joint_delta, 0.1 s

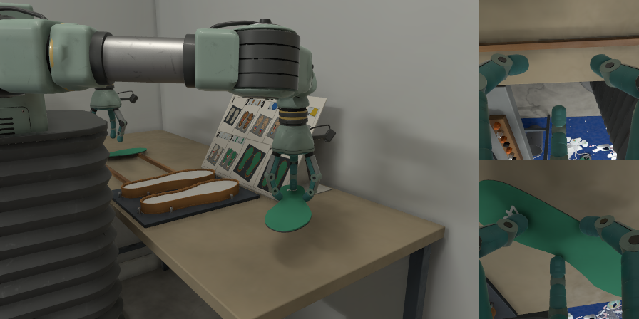R joints 89 38 -97 87 -121 97 -30, 557 -233 889, 2 0 -100, -65 -76 -1, 55, tips 0 -43 146, 30 15 148, -28 14 149. L joints 90 86 -93 131 -125 106 -46, 320 400 928, 1 -1 -100, 53 -85 1, 69, tips 0 43 147, 37 -21 147, -37 -22 146. Torso joints 353. Base. Camera 42 -866 1176, 50 83 -26, 86 -52 -1

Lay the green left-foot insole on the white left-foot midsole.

R515448475563511492372485t500500500i491498498m509499498 L500500500500500500500501t500500500i500500500m500500500 B500500500
